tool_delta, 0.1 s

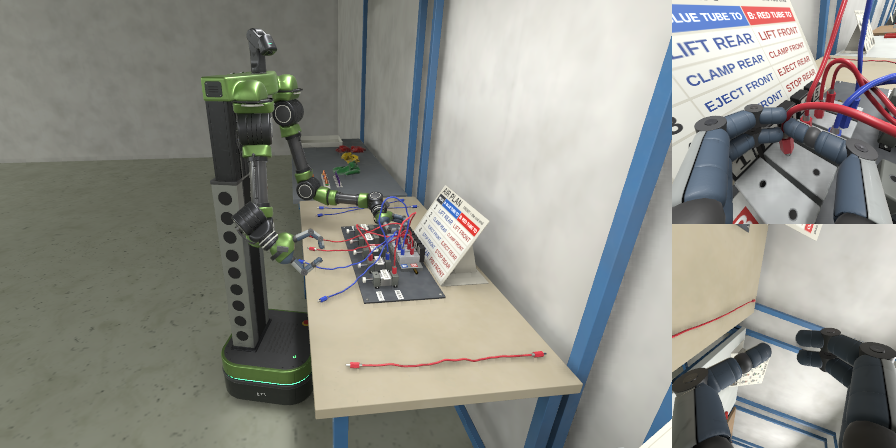R -37 523 975, 99 16 3, 14 -91 40, 24, tips 0 -21 130, 12 20 130, -12 20 131. L 300 693 1516, 72 18 -68, -70 18 -69, 0, tips 0 8 129, 12 -6 130, -12 -8 130. Base. Camera 804, 0 40 91, 100 0 0

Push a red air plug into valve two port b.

R500500500500500500501t500500499i500500500m500500500 L496501501500500500501t500492494i500507496m500506496 B500500500
